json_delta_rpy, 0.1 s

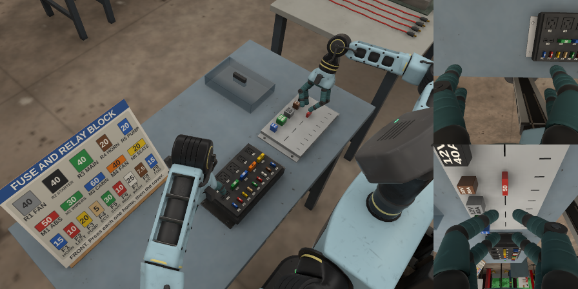R 403 -378 99, 0 46 -89, -100 1 0, 17, tips 18 -17 131, 19 17 132, -19 17 131, -19 -16 131. L 379 201 254, 0 0 -100, 0 -100 0, 112, tips 19 66 131, 19 -66 131, -19 -66 131, -19 66 131. Base. Camera 96 441 1026, 39 -42 -82, -75 -66 -2

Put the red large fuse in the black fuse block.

{"right": {"position": {"x": 0.4, "y": -0.8, "z": -8.4}}}
